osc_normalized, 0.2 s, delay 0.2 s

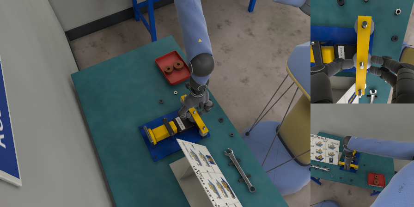R 620 -154 100, 3 0 -100, -100 -6 -3, 40, tips 0 -32 159, 15 30 161, -15 30 160. Base. Camera 909 352 1182, -11 -50 -86, -93 35 -8

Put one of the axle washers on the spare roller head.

[-0.010, 0.003, 0.113, 0.000, 0.000, 0.000, 0.58, 0.000, -0.003, -0.003, 0.000, -0.006, 0.002, 0.000, 0.007, -0.007, 0.000, 0.000, 0.000]
